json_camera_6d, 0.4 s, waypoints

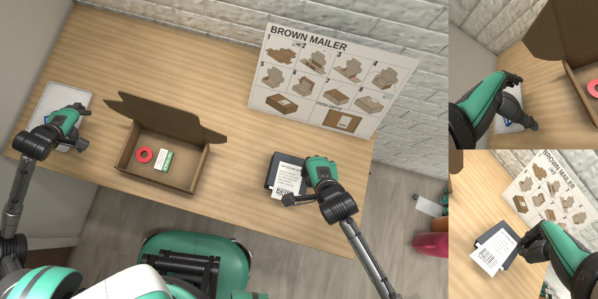R 229 74 892, 0 26 97, 2 -97 26, 0, tips 14 42 123, 22 51 126, 4 49 125, -13 50 122, -27 53 109. L -420 -57 948, 0 26 97, -6 96 -26, 96, tips 15 12 123, 21 -105 125, 4 -105 125, -12 -106 122, -28 -104 102. Base. Camera 1874, 0 -25 -97
{"right": {"position": [0.229, 0.074, 0.892], "rotation": [-1.000, -0.020, 0.002, 0.020, -0.966, 0.258], "gripper": 0.000, "thumb": [0.014, 0.042, 0.123], "index": [0.022, 0.051, 0.126], "middle": [0.004, 0.049, 0.125], "ring": [-0.013, 0.050, 0.122], "little": [-0.027, 0.053, 0.109]}, "left": {"position": [-0.420, -0.057, 0.948], "rotation": [0.998, 0.063, -0.013, -0.064, 0.963, -0.261], "gripper": 0.096, "thumb": [0.015, 0.012, 0.123], "index": [0.021, -0.105, 0.125], "middle": [0.004, -0.105, 0.125], "ring": [-0.012, -0.106, 0.122], "little": [-0.028, -0.104, 0.102]}, "base": [0.000, 0.000, 0.000]}

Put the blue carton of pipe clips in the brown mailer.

{"right": {"position": [0.229, 0.074, 0.892], "rotation": [-1.000, -0.019, 0.004, 0.020, -0.966, 0.259], "gripper": 0.000, "thumb": [0.015, 0.044, 0.123], "index": [0.022, 0.049, 0.125], "middle": [0.004, 0.049, 0.125], "ring": [-0.013, 0.051, 0.122], "little": [-0.027, 0.053, 0.109]}, "left": {"position": [-0.563, -0.085, 1.009], "rotation": [0.979, -0.195, 0.059, 0.203, 0.946, -0.252], "gripper": 0.096, "thumb": [0.015, 0.012, 0.123], "index": [0.021, -0.104, 0.125], "middle": [0.004, -0.106, 0.125], "ring": [-0.012, -0.106, 0.122], "little": [-0.028, -0.104, 0.103]}, "base": [0.000, 0.000, 0.000]}
